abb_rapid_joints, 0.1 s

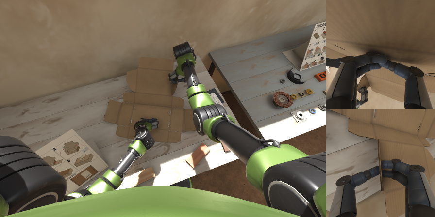R joints -14 34 61 -18 -96 -86, 646 -56 130, -5 37 -93, -15 91 38, 0, tips 0 -7 128, 12 7 130, -12 7 130. L joints -32 -17 94 -50 -55 -36, 455 72 6, 62 -38 -69, 35 92 -18, 0, tips 0 5 127, 12 3 119, -12 -4 130. Torso joints 737. Base. Camera 93 2 902, 44 1 -90, 2 -100 0
T_ROB_R: MoveAbsJ [-14.5,34.0,61.2,-18.0,-96.1,-86.2], vmax, fine, tool0;
T_ROB_R: g_MoveTo 0.0;
T_ROB_R: Set_thumb [0.0,-7.1,128.1];
T_ROB_R: Set_index [11.5,7.4,129.9];
T_ROB_R: Set_middle [-11.5,7.3,130.2];
T_ROB_L: MoveAbsJ [-31.7,-17.3,93.6,-50.3,-54.5,-35.7], vmax, fine, tool0;
T_ROB_L: g_MoveTo 0.0;
T_ROB_L: Set_thumb [0.0,4.7,127.3];
T_ROB_L: Set_index [11.5,2.8,118.6];
T_ROB_L: Set_middle [-11.5,-4.0,130.2];
Set_torso [737.2];
Set_base [0.0,0.0,0.0];

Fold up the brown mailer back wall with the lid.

T_ROB_R: MoveAbsJ [-16.4,23.3,80.5,-20.6,-95.3,-84.8], vmax, fine, tool0;
T_ROB_R: Set_thumb [0.0,5.7,118.2];
T_ROB_R: Set_index [11.5,-3.6,123.1];
T_ROB_R: Set_middle [-11.5,-4.3,123.3];
T_ROB_L: MoveAbsJ [-31.5,-16.9,91.0,-51.6,-52.9,-33.5], vmax, fine, tool0;
T_ROB_L: Set_thumb [0.0,-5.4,120.3];
T_ROB_L: Set_index [11.5,3.3,126.6];
T_ROB_L: Set_middle [-11.5,4.1,124.6];
Set_torso [736.2];
Set_base [0.2,0.1,0.0];
